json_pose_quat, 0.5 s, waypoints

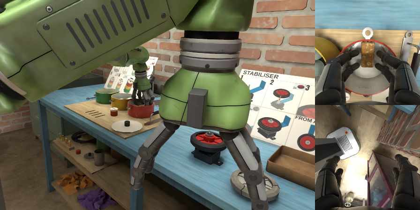R 368 -122 219, 2 4 -100, 93 -38 1, 126, tips 18 -74 147, 18 74 147, -18 74 147, -18 -74 147. L 279 736 55, 11 10 -99, 70 -72 1, 40, tips 18 28 147, 18 -27 147, -18 -28 147, -18 28 147. Base. Camera 305 -356 396, 4 95 -29, 100 -3 4
{"right": {"position": [0.368, -0.122, 0.219], "rotation": [0.010, -0.830, -0.557, -0.021], "gripper": 0.126, "thumb": [0.018, -0.074, 0.147], "index": [0.018, 0.074, 0.147], "middle": [-0.018, 0.074, 0.147], "ring": [-0.018, -0.074, 0.147]}, "left": {"position": [0.279, 0.736, 0.055], "rotation": [0.025, -0.924, -0.375, -0.068], "gripper": 0.040, "thumb": [0.018, 0.028, 0.147], "index": [0.018, -0.027, 0.147], "middle": [-0.018, -0.028, 0.147], "ring": [-0.018, 0.028, 0.147]}, "base": [0.000, 0.000, 0.000]}

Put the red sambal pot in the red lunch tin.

{"left": {"position": [0.248, 0.728, 0.108], "rotation": [0.024, -0.922, -0.381, -0.064], "gripper": 0.039, "middle": [-0.018, -0.027, 0.147], "ring": [-0.018, 0.027, 0.147]}}
